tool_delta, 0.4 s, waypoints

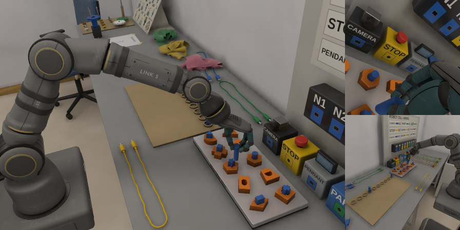R 134 521 595, -1 100 2, 99 1 -16, 7, tips 13 29 105, 20 48 106, 5 49 106. Base. Camera 635, -4 56 82, 100 7 0

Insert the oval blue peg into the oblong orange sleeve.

R446521515500500510493t502512496i500493498m500495498 B500500500
